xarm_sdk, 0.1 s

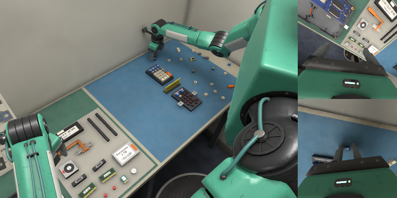R 577 -587 21, 9 -1 -100, -6 -100 0, 30. L 560 309 257, 0 0 -100, 0 -100 0, 110. Base. Camera 214 486 943, 21 -62 -76, -92 -39 6
right.set_servo_cartesian([577.5, -586.9, 21.1, 179.9, -4.9, -3.5])
right.set_gripper_position(232)
left.set_servo_cartesian([560.1, 309.2, 256.8, 179.9, 0.2, 0.0])
left.set_gripper_position(850)
base.move(0.0, 0.0, 0.0)

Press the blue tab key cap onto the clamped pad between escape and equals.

right.set_servo_cartesian([577.1, -586.8, 20.3, 179.9, -4.9, -3.5])
left.set_servo_cartesian([559.9, 309.3, 256.7, 179.9, 0.1, 0.0])
base.move(0.2, 0.0, 0.0)
